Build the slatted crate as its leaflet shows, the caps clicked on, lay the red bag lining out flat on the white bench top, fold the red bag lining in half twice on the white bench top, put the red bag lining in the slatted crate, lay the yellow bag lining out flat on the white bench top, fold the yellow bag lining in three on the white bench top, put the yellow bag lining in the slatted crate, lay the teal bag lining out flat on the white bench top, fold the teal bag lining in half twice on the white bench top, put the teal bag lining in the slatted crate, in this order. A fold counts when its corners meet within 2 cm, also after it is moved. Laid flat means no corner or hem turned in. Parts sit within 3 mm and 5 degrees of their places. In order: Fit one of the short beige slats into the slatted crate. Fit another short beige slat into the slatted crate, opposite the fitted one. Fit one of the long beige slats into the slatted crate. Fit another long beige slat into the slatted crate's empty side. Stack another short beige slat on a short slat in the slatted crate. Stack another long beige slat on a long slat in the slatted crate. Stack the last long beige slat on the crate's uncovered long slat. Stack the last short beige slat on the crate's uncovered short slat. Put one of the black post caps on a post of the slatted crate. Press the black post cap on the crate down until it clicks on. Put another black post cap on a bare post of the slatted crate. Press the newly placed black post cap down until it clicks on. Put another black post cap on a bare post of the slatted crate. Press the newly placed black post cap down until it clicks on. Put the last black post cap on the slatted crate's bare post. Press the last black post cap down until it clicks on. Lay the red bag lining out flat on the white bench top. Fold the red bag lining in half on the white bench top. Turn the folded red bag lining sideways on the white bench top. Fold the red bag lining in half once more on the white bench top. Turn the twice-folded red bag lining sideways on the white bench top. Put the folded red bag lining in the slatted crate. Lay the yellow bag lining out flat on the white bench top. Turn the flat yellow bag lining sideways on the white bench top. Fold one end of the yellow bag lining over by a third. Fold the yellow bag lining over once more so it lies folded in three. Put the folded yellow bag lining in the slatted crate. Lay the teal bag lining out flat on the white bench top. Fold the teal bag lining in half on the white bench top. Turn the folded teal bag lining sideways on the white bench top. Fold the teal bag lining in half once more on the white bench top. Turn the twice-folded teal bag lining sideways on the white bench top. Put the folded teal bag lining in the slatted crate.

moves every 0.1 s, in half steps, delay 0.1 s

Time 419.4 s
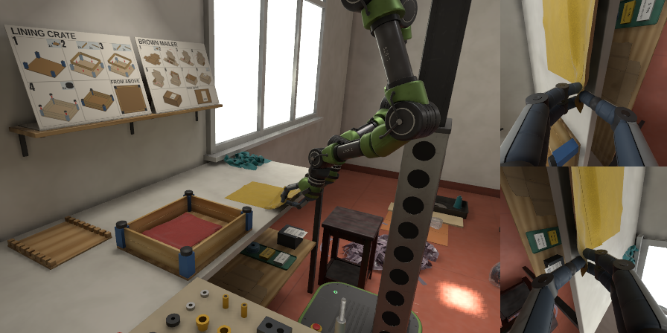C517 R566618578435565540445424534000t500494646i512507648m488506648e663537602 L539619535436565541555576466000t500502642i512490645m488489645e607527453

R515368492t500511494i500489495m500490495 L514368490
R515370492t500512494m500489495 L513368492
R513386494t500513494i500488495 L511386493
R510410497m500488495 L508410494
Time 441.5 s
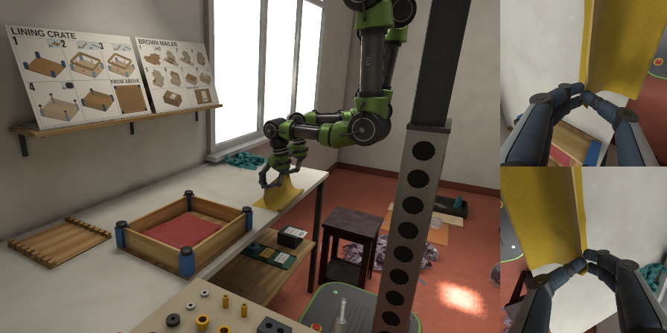C517 R543611590463591521421458544000t500494643i512508645m488509646e635541588 L519611546463591521579542456000t500505643i512493646m488493645e590540486

R489520507497500495500 L489520507497500495500
R482538511495500490500 L482538511495500490500
R476552515492500487500 L478552516492500485500
R475560517491500484500 L476560515491500484500
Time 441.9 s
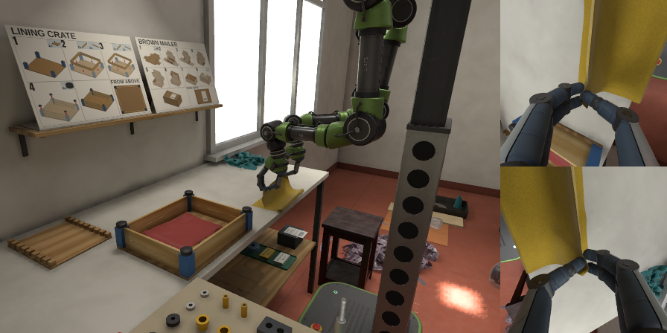C517 R540616591467593518419462545000t500494643i512508645m488509646e629540588 L516617547467593518581538455000t500505643i512493646m488493645e585541491

R478562516491500484500 L478562516491500484500
R481554513492500487500 L481554513492500487500
R483544511 L482544511
R489530509497500495500 L485530508497500495500
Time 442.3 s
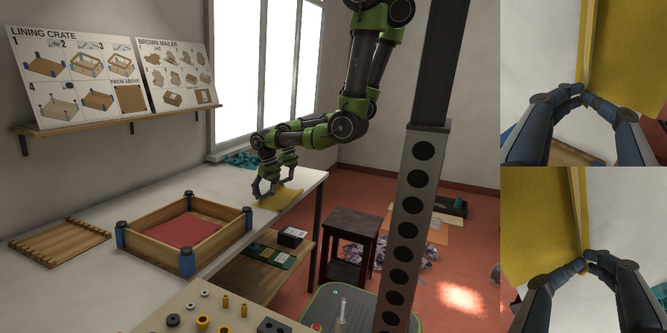C517 R537625594474596514416471546000t500494643i512508645m488509646e620539589 L513625550474596514584529454000t500505643i512493646m488493645e578541497

R491520508 L489518507
R492508506t500504498i500497498m500495497 L492508504t500496498i500504498m500504498
R494502504t500495501i500504501m500502500 L494504504t500506501i500496500m500496500
R492498506t500489503i500508502m500507501 L495502503t500512503i500491501m500491501
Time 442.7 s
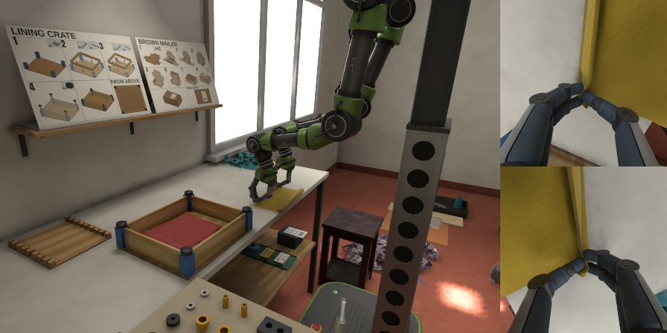C517 R535628595476596514416472546000t500494643i512508645m488510645e614537590 L511628551476596514584528454000t500505643i512492645m488492646e573540500

R492496506t500488503i500509502m500508501 L494500504t500514503i500490501m500490501
R490488505 L492488506t500510502m500493501
R490478505501500503500m500503500 L489476507501500503500t500504501i500497501
R487456508504500508500t500499500i500501500m500501500 L485456508504500508500
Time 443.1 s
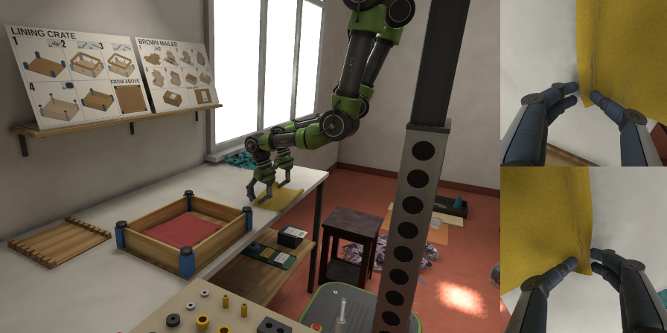C517 R533628596476596514416472546018t500482646i512517647m488517646e612537590 L509628552476596513584528454018t500518645i512483646m488483646e572540501

R484440509506500513500 L482440509506500513500
R486434510508500515500 L484436509508500515500
R489442507506500513500 L489442507506500513500
R494462504506500508500 L494462504505500510500
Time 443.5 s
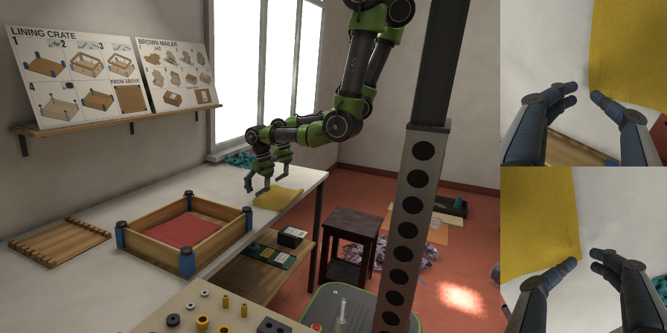C517 R531619597470594516418465545018t500482646i512517647m488517646e616538590 L506619553470594516582534455018t500518646i512483647m488483647e574541500

hold
hold
hold
L500498500
